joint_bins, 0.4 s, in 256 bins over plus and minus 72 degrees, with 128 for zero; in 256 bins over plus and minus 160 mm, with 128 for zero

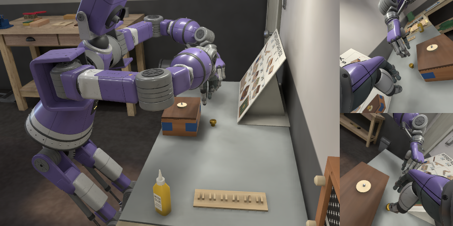R joints 123 23 -92 100 100 -53 -10, 458 88 979, -1 -1 -100, 9 100 -1, 40, tips 15 20 124, 24 74 126, 6 75 126, -10 40 66. L joints 127 78 -101 110 119 -47 -40, 477 239 973, 8 -15 -99, -49 85 -17, 14, tips 15 -32 125, 24 -61 125, 7 -61 125, -10 -40 66. Torso joints 396. Base. Camera 587 -1032 1507, -21 86 -46, 98 21 -6

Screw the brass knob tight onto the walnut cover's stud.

116 124 125 113 132 132 104 106 128 128 128 128 128 128 128 128 128 128 128 128 128 128 128 128 128 128 128 37 128 128 128 128 128 128 128 128 128 128 128 128 128 128 128 128
